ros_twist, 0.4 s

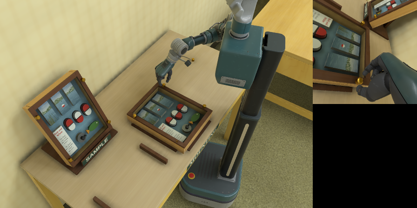R 377 -71 95, 0 -3 -100, 64 76 -2, 15, tips 15 25 124, 15 68 126, 7 43 70, -10 40 63, -21 40 58. Base. Camera 101 1062 1326, 17 -61 -77, -96 -27 0

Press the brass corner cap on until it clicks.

twist: {linear: {x: -0.023, y: -0.042, z: 0.003}, angular: {x: 0.05, y: 0.01, z: 0.00}}
gripper: {position: 0.015}
thumb: {thumb_x: 0.000, thumb_y: 0.000, thumb_z: 0.000}
index: {index_x: 0.000, index_y: 0.000, index_z: 0.000}
middle: {middle_x: 0.000, middle_y: 0.000, middle_z: 0.005}
ring: {ring_x: 0.000, ring_y: 0.000, ring_z: 0.005}
little: {little_x: -0.001, little_y: 0.000, little_z: 0.003}
cmd_vel: {linear: {x: 0.000, y: 0.000}, angular: {z: 0.000}}
